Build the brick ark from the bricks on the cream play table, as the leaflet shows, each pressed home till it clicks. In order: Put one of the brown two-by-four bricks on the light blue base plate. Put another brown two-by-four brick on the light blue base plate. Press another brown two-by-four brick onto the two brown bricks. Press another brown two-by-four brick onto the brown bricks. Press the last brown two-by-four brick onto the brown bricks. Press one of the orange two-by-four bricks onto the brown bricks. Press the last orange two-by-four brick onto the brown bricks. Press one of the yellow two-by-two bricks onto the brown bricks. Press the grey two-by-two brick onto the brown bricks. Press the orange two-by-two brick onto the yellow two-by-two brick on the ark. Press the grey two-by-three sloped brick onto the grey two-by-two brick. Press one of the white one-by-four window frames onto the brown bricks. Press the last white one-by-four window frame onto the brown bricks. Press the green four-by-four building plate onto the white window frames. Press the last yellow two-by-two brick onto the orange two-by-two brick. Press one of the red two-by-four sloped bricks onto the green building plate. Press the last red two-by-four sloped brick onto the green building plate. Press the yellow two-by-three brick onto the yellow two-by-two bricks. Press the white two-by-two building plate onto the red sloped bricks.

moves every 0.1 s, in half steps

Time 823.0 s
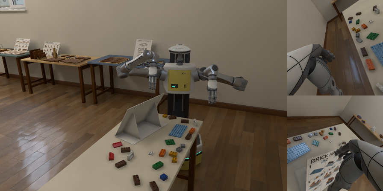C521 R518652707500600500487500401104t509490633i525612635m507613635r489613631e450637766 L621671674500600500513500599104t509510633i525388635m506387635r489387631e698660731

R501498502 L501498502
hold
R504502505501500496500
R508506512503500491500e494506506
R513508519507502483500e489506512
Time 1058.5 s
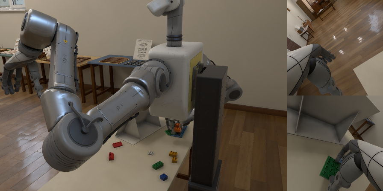C521 R542710624500600500472500596028t515520623i517581624m507548568r489546560e625619582 L404566431500600500592500460104t509510633i525388635m506387635r489387631e460571359

R512470517500478500500e520448540
R513476521500478500500e518448540
R516478524499478503500e516448537
R518482528499478503500
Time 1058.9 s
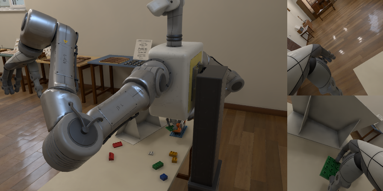C521 R544704629500600500456500590028t515520623i517581624m507548568r489546560e629608590 L404566431500600500592500460104t509510633i525388635m506387635r489387631e460571359

R521484531500478500500
R523488537500478500500
R526492540500478500500
R527492542500478500500
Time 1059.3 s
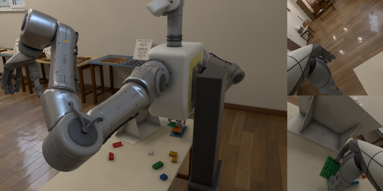C521 R549702636500600500442500582028t515520623i517581624m507548568r489546560e631599596 L404566431500600500592500460104t509510633i525388635m506387635r489387631e460571359

R529494543500478500500
R528496546501478502500
R528498546501478502500
R528498546500478500500
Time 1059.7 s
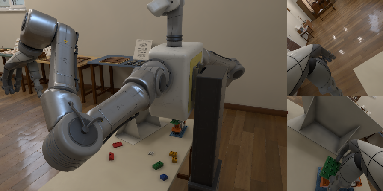C521 R555701646500600500429500571028t515520623i517581624m507548568r489546560e631593600 L404566431500600500592500460104t509510633i525388635m506387635r489387631e460571359

R526498546500478500500
R523498543500478500500
R520498542500478500500
R518498540500478500500
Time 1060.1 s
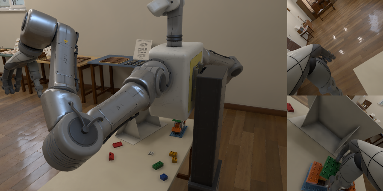C521 R560701655500600500418500558028t515520623i517581624m507548568r489546560e630591603 L404566431500600500592500460104t509510633i525388635m506387635r489387631e460571359

R517500539500478500500
R513506534500480500500
R512514530500482500500
R509518522500488500500
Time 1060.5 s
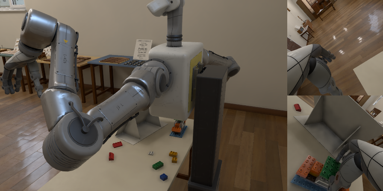C521 R562702663500600500410500545028t515520623i517581624m507548568r489546560e626593607 L404566431500600500592500460104t509510633i525388635m506387635r489387631e460571359

R506520511500494500500
R501516502
R500508500
hold
